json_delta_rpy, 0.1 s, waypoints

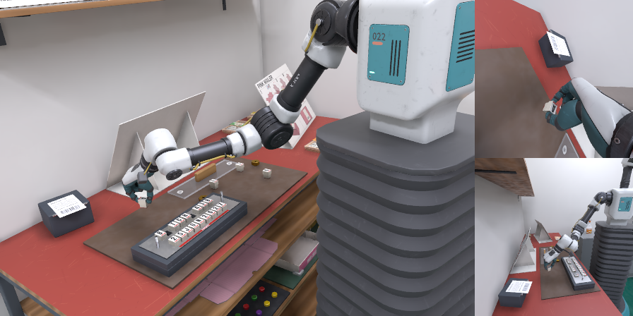R 420 -554 70, -20 -18 -96, 67 -74 0, 10, tips 15 30 124, 15 64 125, 7 44 65, -10 41 58, -21 40 53. Base. Camera 736 485 637, -49 -77 -40, -83 56 -7

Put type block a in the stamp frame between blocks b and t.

{"arm": {"position": {"x": 0.3, "y": 26.8, "z": 8.4}, "rotation": {"roll": 0.4, "pitch": -0.3, "yaw": 23.5}, "grip": 0.00, "thumb": {"thumb_x": 1.0, "thumb_y": 12.9, "thumb_z": -3.7}, "index": {"index_x": 1.8, "index_y": -11.8, "index_z": -3.5}, "middle": {"middle_x": 0.0, "middle_y": 0.0, "middle_z": -2.3}, "ring": {"ring_x": -0.1, "ring_y": 0.4, "ring_z": -0.7}, "little": {"little_x": 0.1, "little_y": 1.0, "little_z": -1.5}}, "base": {"forward": 0.6, "left": 0.1, "turn_left": 0.0}}
